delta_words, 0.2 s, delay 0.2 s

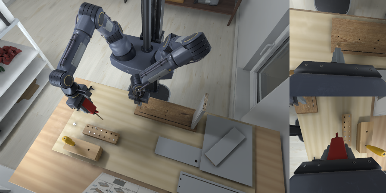R -297 756 387, 18 98 -5, -29 0 -96, 42. L -43 901 477, 1 100 0, 95 -1 -30, 0. Base. Camera 988, -1 86 51, 100 2 0

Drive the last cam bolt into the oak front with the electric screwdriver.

R up 21 near 43 tipaway 5 tipleft 15 close 10 L right 0 open 1 B500500500
